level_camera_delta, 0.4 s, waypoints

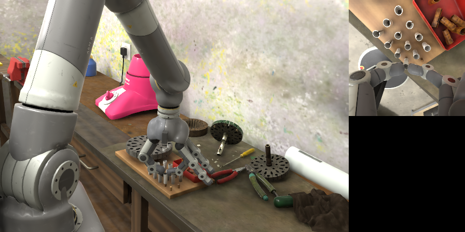R 3 556 1014, 0 100 0, 99 0 -14, 5, tips 0 -17 158, 30 122 159, 0 12 160, -30 120 161. Camera 611, 2 35 94, 100 -5 0

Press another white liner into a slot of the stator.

R503453550500477501495t500505497i500487510m500492496r500491507
